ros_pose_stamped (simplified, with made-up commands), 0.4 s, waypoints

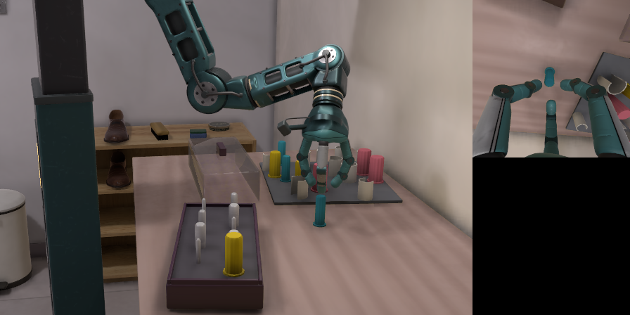R 372 -260 873, 0 1 -100, 53 85 0, 37, tips 0 -27 152, 23 13 153, -23 13 152. Base. Camera -190 -1309 1279, 32 90 -29, 94 -33 1
pose: {position: {x: 0.3716, y: -0.2599, z: 0.8735}, orientation: {x: -0.275, y: -0.961, z: -0.003, w: 0.000}}
gripper: {position: 0.0367}
thumb: {thumb_x: 0.0000, thumb_y: -0.0268, thumb_z: 0.1524}
index: {index_x: 0.0229, index_y: 0.0132, index_z: 0.1528}
middle: {middle_x: -0.0231, middle_y: 0.0134, middle_z: 0.1522}
base: {forward: 0.0000, left: 0.0000, turn_left: 0.000}

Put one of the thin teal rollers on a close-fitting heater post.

pose: {position: {x: 0.3713, y: -0.2607, z: 0.8644}, orientation: {x: -0.274, y: -0.962, z: -0.001, w: 0.000}}
gripper: {position: 0.0371}
thumb: {thumb_x: 0.0000, thumb_y: -0.0268, thumb_z: 0.1525}
index: {index_x: 0.0231, index_y: 0.0136, index_z: 0.1529}
middle: {middle_x: -0.0234, middle_y: 0.0136, middle_z: 0.1530}
